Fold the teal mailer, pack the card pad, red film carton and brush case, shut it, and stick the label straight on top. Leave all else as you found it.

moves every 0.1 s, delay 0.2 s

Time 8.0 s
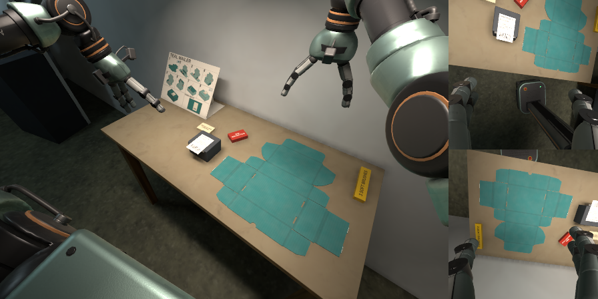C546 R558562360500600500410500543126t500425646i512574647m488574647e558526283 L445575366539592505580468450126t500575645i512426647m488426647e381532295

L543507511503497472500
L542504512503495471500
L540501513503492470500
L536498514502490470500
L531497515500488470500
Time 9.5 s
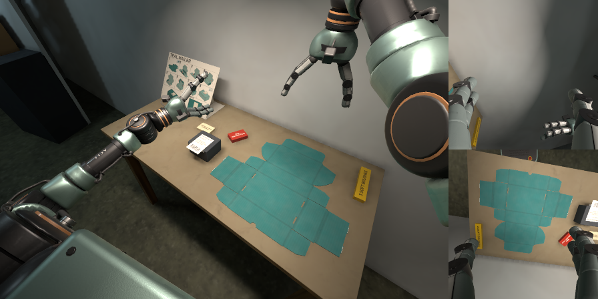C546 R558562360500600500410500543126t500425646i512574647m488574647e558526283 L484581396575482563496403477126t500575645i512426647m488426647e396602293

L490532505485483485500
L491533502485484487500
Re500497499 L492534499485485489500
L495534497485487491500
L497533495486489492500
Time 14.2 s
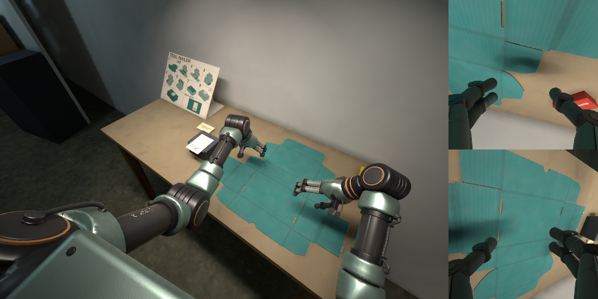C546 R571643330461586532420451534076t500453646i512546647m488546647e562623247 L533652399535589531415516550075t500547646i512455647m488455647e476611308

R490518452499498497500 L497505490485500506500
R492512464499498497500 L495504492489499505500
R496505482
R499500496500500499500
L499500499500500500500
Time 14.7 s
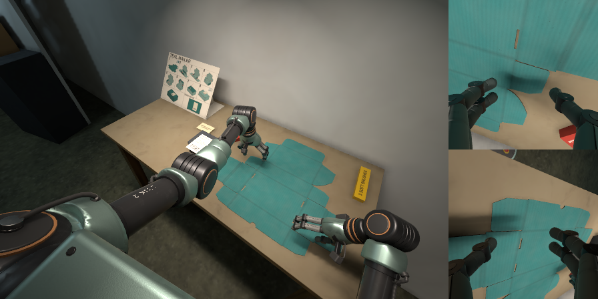C546 R567653308463587532418453532076t500453646i512546647m488546647e555632225 L534656395526596506413521545075t500547646i512455647m488455647e482594320

L499499499
hold
hold
L499498498
R499499499
L498499498
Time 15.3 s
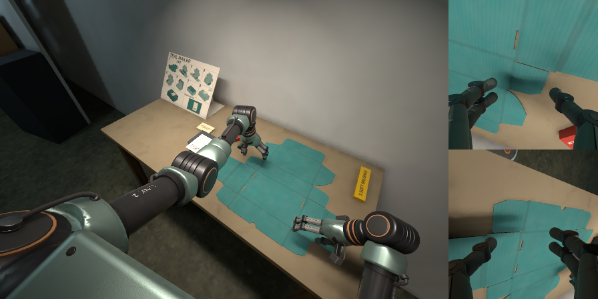C546 R567653308463587532417454532076t500453646i512546647m488546647e554632224 L533656395526596506413521545075t500547646i512455647m488455647e482593320

hold
hold
hold
R500511498 L500510498501500500500
R500522498 L500521497502500499500
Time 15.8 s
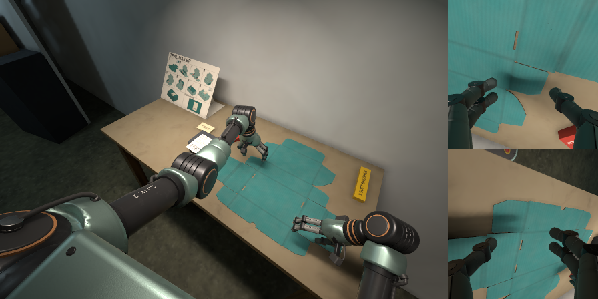C546 R567653308463588532417454532076t500453646i512546647m488546647e554632224 L533656395526596506413521545075t500547646i512455647m488455647e482594320

R500523499 L499523497503500498500
R500517499 L499517498503500498500
R500513499 L499513498503500499500
R501509499 L499508496
R505506499499501498500 L498504490499500501500
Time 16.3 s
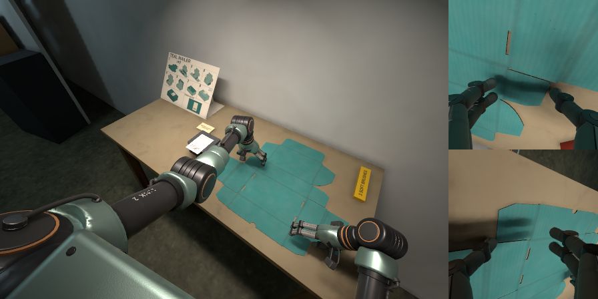C546 R567663307463588532417454532076t500453646i512546647m488546647e554633221 L533665394528596510413521546075t500547646i512455647m488455647e481597318

R510505500497501495500 L496504483494500502500
R515505499496501492500 L495503477492500502500t500500499
R518505497495501491500t500493500 L495503474493500501500
R519505495495502491500t500491500 L494503473495500500500
R519505495495502491500t500490500 L494502472497500499500
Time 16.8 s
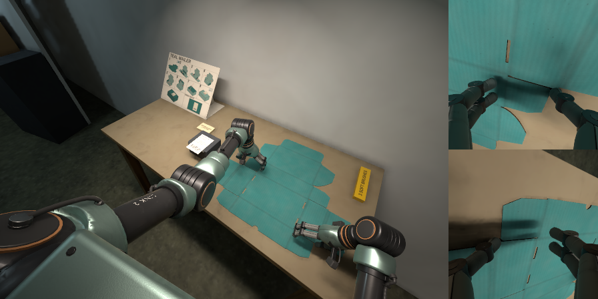C546 R572665308472592529414462535069t500459645i512546647m488546647e555633222 L532666388526597505413521545076t500547645i512455647m488455647e481601316

R517505495496501492500t500489500 L495501473497500498500
R514504496497501493500t500489500 L496500478
R509496497t500489500 L498493487498500498500t500500501
R504486499t500490500 L500485494
R501479499500500501500t500498500 L500478499
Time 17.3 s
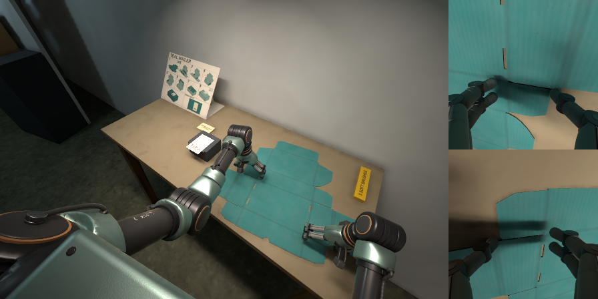C546 R581666306486596523411478539075t500453645i512546647m488546647e555632224 L530666377527596502414523545075t500547645i512455647m488455647e478612306

R500478499t500504501 L500478499
R499486499t500506501 L499486498
R499493499501500501500t500505500
hold
R500500499500500500500
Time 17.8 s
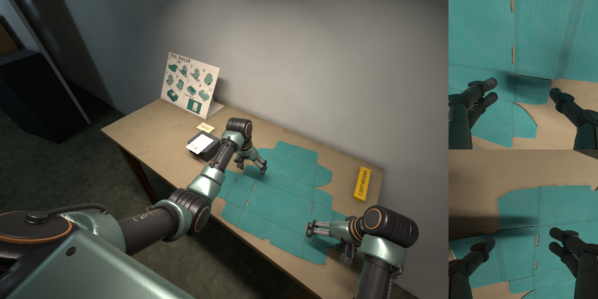C546 R581658306485596522411477539078t500451646i512546647m488546647e556632227 L529658376528596501414525544075t500547646i512455647m488455647e477613305

hold
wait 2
R500499499
hold
L500499500
hold
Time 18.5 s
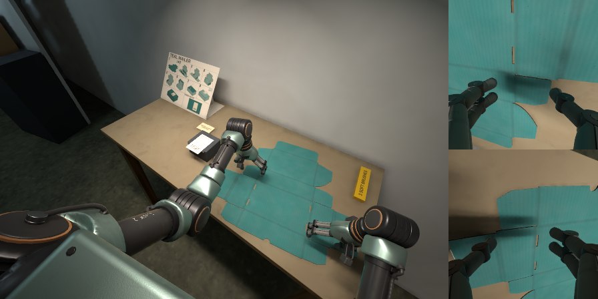C546 R581658305485596523411477539076t500453645i512546647m488546647e556632226 L530658376528596501414525544075t500547646i512455647m488455647e477613305

hold
hold
R508491517503499499500t500506495i500492491m500492491 L499494501502505508500t500494494i500508491m500508491
R516484535506498497500t500510489i500488486m500488486 L498491505504508514500t500489489i500511486m500511486
R521482543506497497500t500511488i500488485m500488485 L494503517501502511500t500488486i500512485m500512485
R521485543505496497500t500512488i500489490m500489490 L487518527498495506500t500489488i500511490m500511490
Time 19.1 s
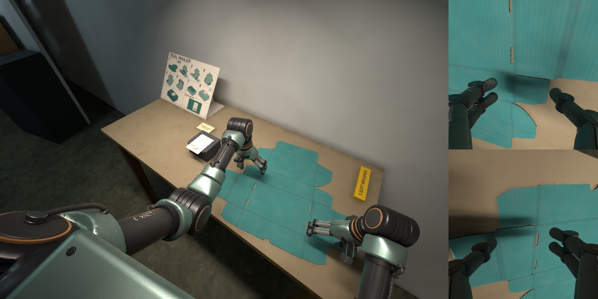C546 R583657308485596524411477538073t500454645i512544646m488544646e558631229 L529657377524597501414521547072t500546645i512456646m488456646e479612306

R519495542500497499500t500509493i500490496m500490496 L486516522498494502500t500492493i500511496m500511496
R518507541495498501500i500495499m500495499 L492506508i500505499m500505499
R520509539492500500500t500503499i500495500m500495500 L498499499500500499500t500497500i500505500m500505500
R522506537491504498500t500503500 L500498497t500496500
R525510530492506497500t500498502i500499500m500499500 Lt500505503i500502499m500502499
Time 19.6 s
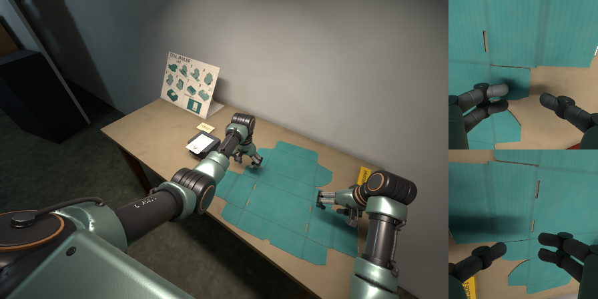C546 R593654331486596525408478533038t500471630i512526631m488526631e569622247 L525662385513599501411512545038t500529629i512474631m488474631e480603313

R529519518493506496500t500502499i500496499m500496499 Lt500496500i500501500m500501500
R524518507495504497500t500504500i500499500m500499500
R511508501498502498500t500504498i500498499m500498499
Rt500503500i500501500m500501500
hold
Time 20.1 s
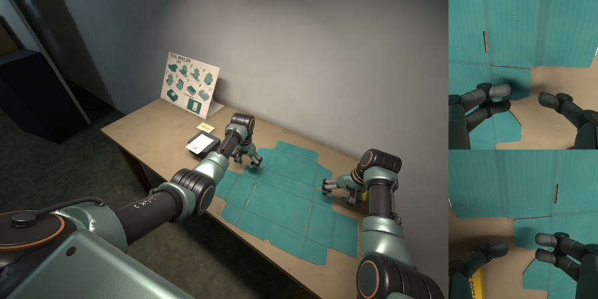C546 R606661344491599512410487542032t500473630i512522630m488522630e579606264 L525662385514599501412512545033t500527630i512477631m488477631e480603313

hold
hold
R498509500 L500508499
R497517500 L501516498
R497521500 L501521497
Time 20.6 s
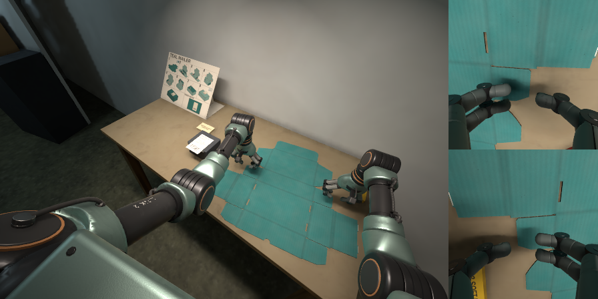C546 R607662345492599512411488543030t500476630i512523630m488523630e579605264 L525662385514599501412512545031t500524630i512477631m488477631e480603314

R498519500 L501520498
R499516499 L500517498
R499513498 L499512498
L499506498
R499504498
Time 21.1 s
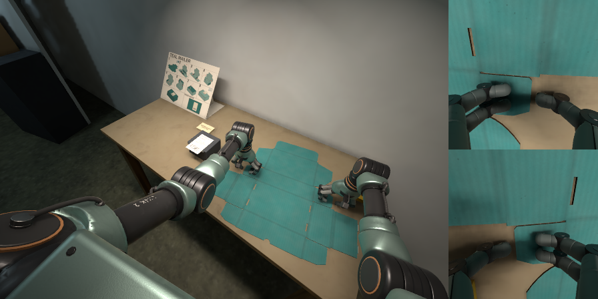C546 R606672345492599512411488543030t500476630i512523630m488523630e579605265 L525672385514599501412512545030t500524630i512477631m488477631e480602314

hold
Ri500500501
R498503499t500498502 Lt500501502i500501501
R496502500 L502502496
R494500501 L504500495
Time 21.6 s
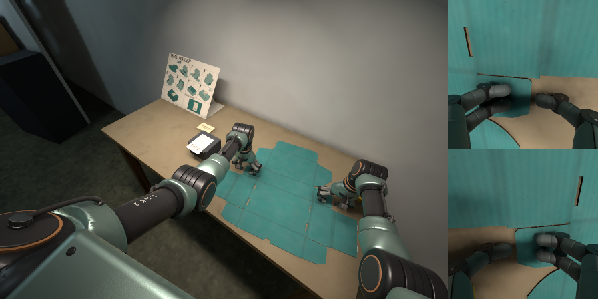C546 R606673346493599512411488543029t500477628i512523630m488523630e580604266 L526673386514599501412512545030t500523628i512476630m488477631e481601316

R491500502500500501500t500499502 L506500494t500501502
R491500502 L507500494
R493497500 L505497495
R495493499 L503493496
R496488500 L502488496
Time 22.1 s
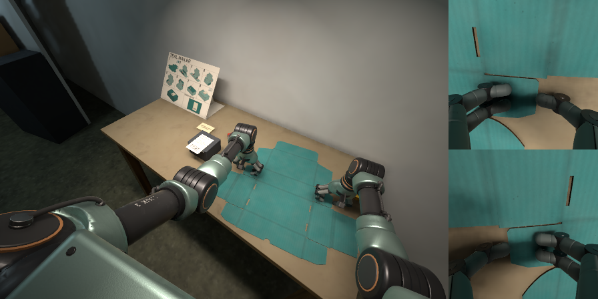C546 R604672347493599512411488543032t500474630i512523631m488523630e578604266 L528672384513599501412511545031t500526630i512477631m488477631e482601314

R495484501t500503500 L503483496
R492481501t500504499 L505481494t500497498
R490479502t500505498 L508479493t500496498
R486479504t500506497 L512479492t500494497
R483480507t500507497 L516480490t500493497
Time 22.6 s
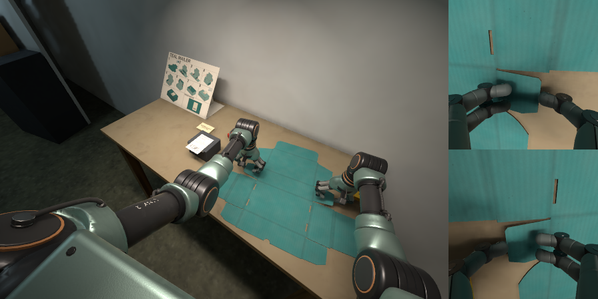C546 R602666347493599512411488543034t500472632i512523631m488523630e577605266 L529665383513599501412512545034t500528632i512477631m488477631e482603312

R479483509t500507497 L520483488t500493497
R475486510t500507497 L523486486t500493498
R473492511t500506498 L524493485t500494499
R473497511t500504500 L524498485
R473501511502500504500 L524501485497500496500
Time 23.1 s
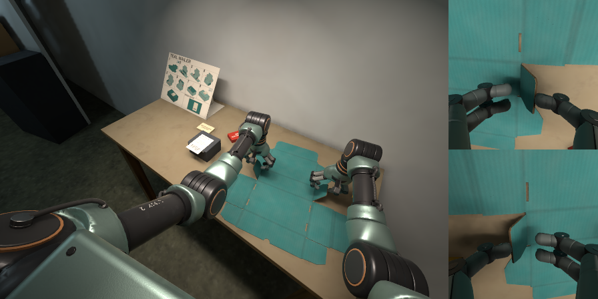C546 R594656352493599512411488543028t500478627i512523631m488523630e573603269 L538656379514599502412511545028t500522627i512477631m488477631e487601311

R476504510504500508500t500499503 L522504486495501492500t500502503
R478509508506499513500t500497504 L519510487493501488500t500503504
R481514507508499517500t500495504 L516516489492501484500t500505504
R485518505509498518500t500495503 L513519491492501482500t500505503
R488518504509498516500t500496502 L511517492493501483500
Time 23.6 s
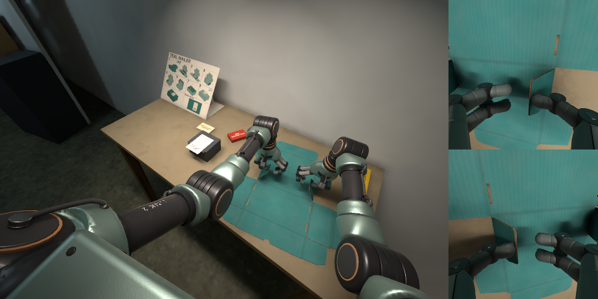C546 R582658357480596518413474541026t500480629i512523631m488523630e569601271 L550658373526596494415526545026t500520629i512477631m488477631e491600310

R492517502510499514500t500496501 L506516494494501484500t500503501
R495514500510499512500 L503514496496501485500i500500499
R498507498 L500508498t500502500
R499502498502500502500 L499502498500500497500
R499502499t500499500 Lt500502500
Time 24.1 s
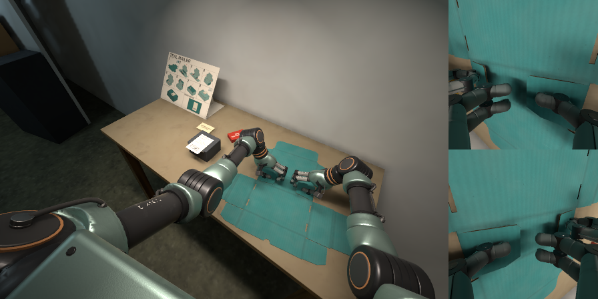C546 R577666360456584532422447532030t500476630i512523631m488523630e575604267 L555666370551584484427553543030t500524630i512478631m488477631e485602312

R499502499 L499503498
Rt500499500
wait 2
R499500499499500500500 L499501498499500501500
R502491497495500495500 L496492499501500507500
R507481495490501489500 L492482502503499514500
R513477492490502486500 L486477506505499516500
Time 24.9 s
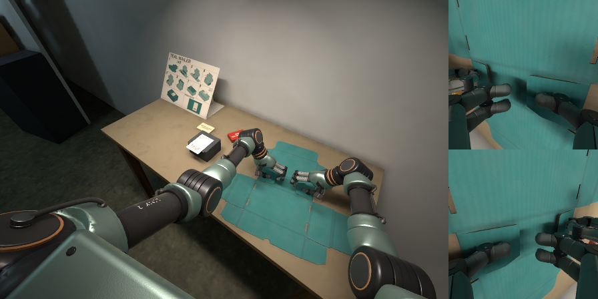C546 R577666360456584532422447533030t500476629i512523631m488523630e575604268 L555666371552584484427553543030t500524629i512477630m488477631e485602313

R517481488492501486500 L480480506506499515500
R517488481495501489500t500501500 L474488502505499511500t500499500
R514494474497501493500 L471494495503499506500
R510500463498500496500 L465499487502500504500
R507501456498500497500 L460501479502500503500
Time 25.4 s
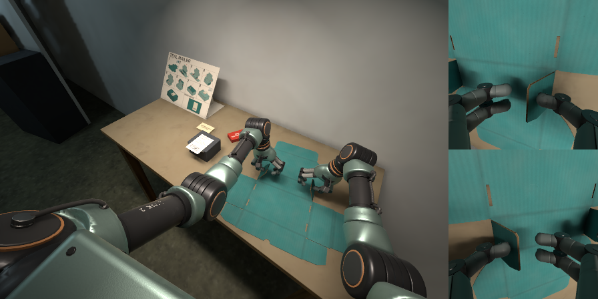C546 R584658354476595520414470540031t500475630i512523631m488523630e571605267 L546658373530595492416530545031t500526630i512477630m488477631e487603309

R503503451498500498500 L459503473502500503500
R499504450499500498500 L460504470501500503500
R497506450498500497500 L461506469501500504500
R497508451498500496500 L462507469502500504500
R496510450497500496500 L463509467502500505500
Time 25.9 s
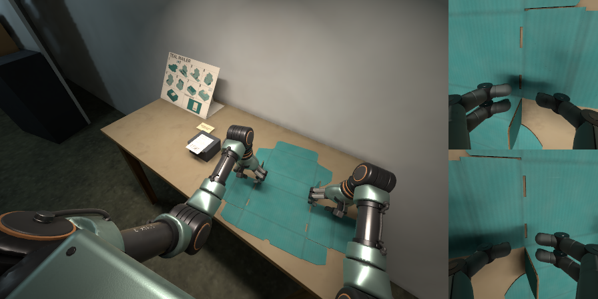C546 R587660332481597517412476542030t500476630i512523631m488523630e567621250 L526660362524597496414524545030t500525630i512477630m488477631e476620295

R494510450497500496500 L464509465502500505500
R492511452498500496500 L466510464502499505500
R490512455498500496500 L469511466502499505500
R493507472 L481507478
hold
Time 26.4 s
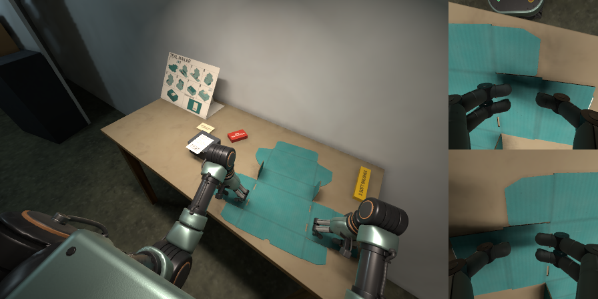C546 R585665306489598514411484543030t500476630i512523631m488523630e558631229 L506665345516599500412515545030t500525630i512477630m488477631e465630276

hold
R501500501
hold
hold
L499499497
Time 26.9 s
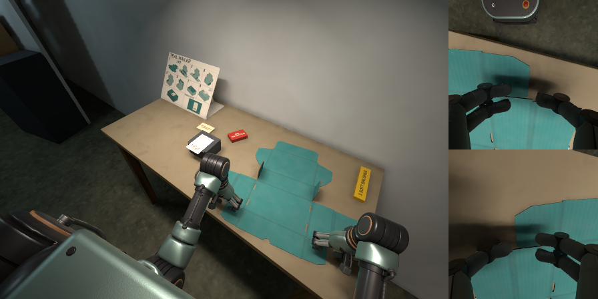C546 R584667299491599512411486543030t500476630i512523631m488523630e555632223 L502667340514599500411512545030t500525630i512477630m488477631e462632270

R499499498
L500499499
hold
hold
hold
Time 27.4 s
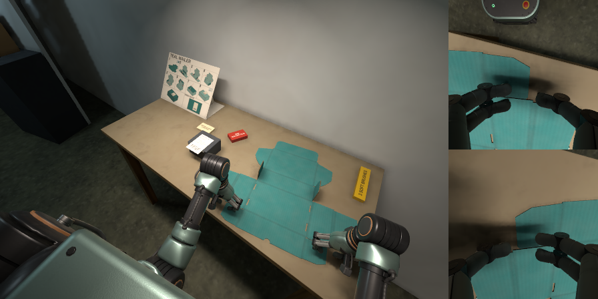C546 R584667299491599513411486543030t500476630i512523631m488523630e555632223 L502667339514599501411512545030t500525630i512477630m488477631e462632270

R498506499 L501506498
R496513500 L502513497
R497514500 L501514497
R498511500 L501511498
R497505500501500501500 L502506498500500499500
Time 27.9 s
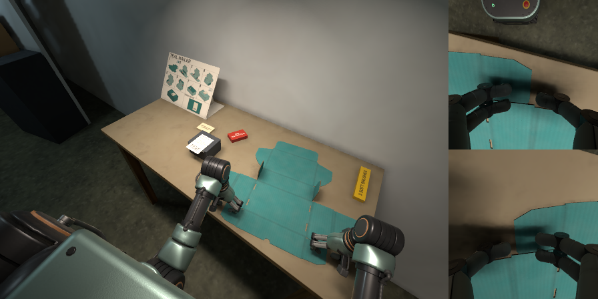C546 R583670299490599512411486543030t500476630i512523631m488523630e554632223 L502670339514599500411512545030t500525630i512477630m488477631e462632269

R494501502501500503500 L505501497
R493500502501500503500 L506500496499501498500
R493499503502500503500 L506499496499501498500
R495496502 L504495497499500498500
R496492501501500502500 L503491498t500498500
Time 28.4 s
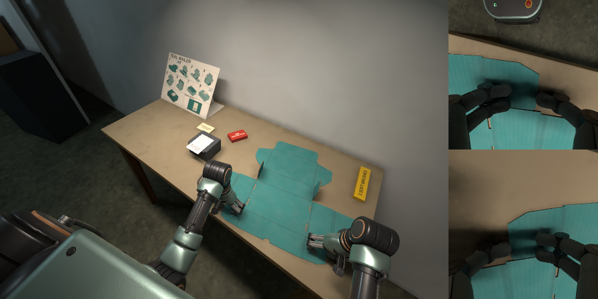C546 R581672300488598514411483543031t500475629i512523631m488523630e554632223 L504672338516599500412514545031t500525630i512477630m488477631e463632267

R497488501501500503500t500503499 L502487498499500498500
R496483501502500503500t500505499 L503483497499500497500t500495498
R494481502502499504500t500506498 L506481496498501496500t500494497
R491479503502499505500 L508479495497501495500t500493497
R488479505503499506500t500508497 L512479493497501493500t500492497
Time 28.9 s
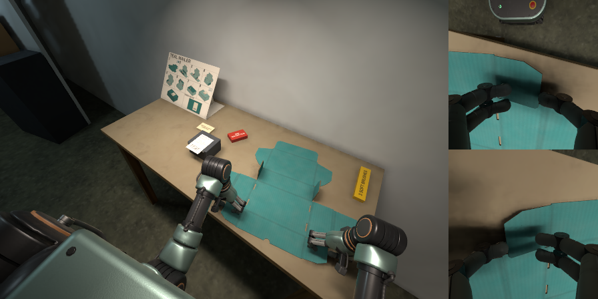C546 R580667300484597516412479542034t500472631i512523631m488523630e555632223 L506667337519598498412518545034t500528631i512477630m488477631e463632268

R484481507504500508500t500508497 L515480492496500492500t500492497
R480482509505500510500t500508498 L519482490495501491500t500492498
R478485510505499511500t500507499 L520485488495501490500
R476490511506499512500 L522489487494500488500t500497501
R475494511507500513500t500500502 L523494487493500487500t500500502
